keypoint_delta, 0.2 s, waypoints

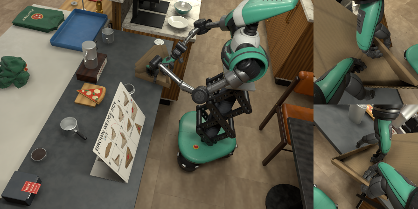R 201 1191 1271, 22 97 1, -97 22 -8, 18, tips 15 35 123, 21 67 125, 4 68 126, -12 64 121, -27 65 109. L 102 1192 1213, 0 99 -16, 9 -16 -98, 72, tips 15 -4 124, 21 -92 125, 4 -90 125, -12 -90 122, -28 -92 108. Base. Camera 2096, 8 77 63, 99 -10 0

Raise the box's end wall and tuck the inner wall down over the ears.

R500503500488503499516497501t503523491i499484495m501490496r500495498l500499500 L499516501507493485504504492t500501500i500499500m500498502r500500500l500500500 B500500500
